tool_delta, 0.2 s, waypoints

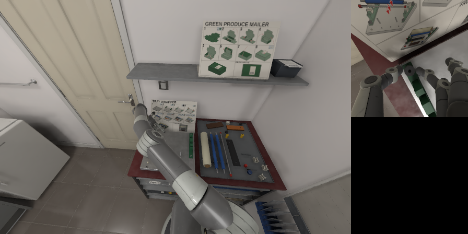R -199 820 689, 21 96 17, 81 -8 -57, 32, tips 0 -29 176, 30 97 175, 0 26 178, -30 97 175. Base. Camera 891, 0 69 72, 100 0 0

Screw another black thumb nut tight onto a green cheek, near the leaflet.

R503500491500500500501t500499500i500526483m500501500r500525483 B500500500
